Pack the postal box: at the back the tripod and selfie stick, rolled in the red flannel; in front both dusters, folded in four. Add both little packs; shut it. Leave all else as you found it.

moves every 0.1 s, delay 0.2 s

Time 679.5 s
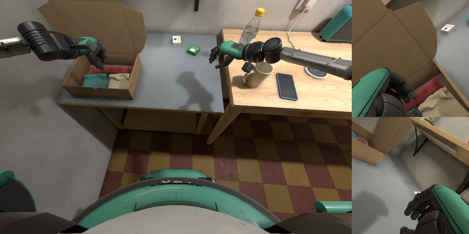C563 R546607372471592526432461562020t515529624i521564625m504564625r488565622l473567610e612543275 L430594354501599516493516402019t515470624i521436625m504436625r487436622l472434609e379525257 E500555

L484499473501501500500
L484499473502501500500
L485500473
L485500473501500499500
L485500472501500499500
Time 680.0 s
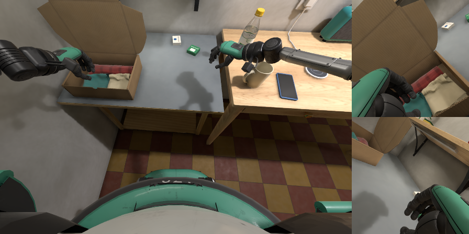C563 R546607372471592526432461562020t515529624i521564625m504564625r488565622l473567610e612543275 L421593340501598520492520402019t515470624i521436625m504436625r487436622l472434609e374531237 E500555

L484500472501500500500
L484501472
L484502472501500500500
L484502472
L484502471e514503462
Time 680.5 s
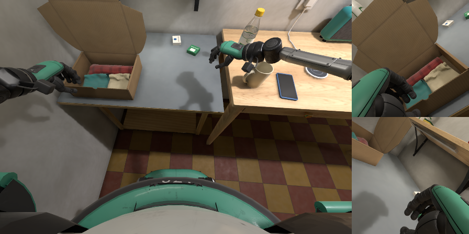C563 R546607372471592526432461562020t515529624i521564625m504564625r488565622l473567610e612543275 L413593326501598522492522403019t515470624i521436625m504436625r487436622l472434609e375536215 E500555

L484503471500500500500
L485503471501500500500
L484503471
L484504470501500500500
L484505470e518481473
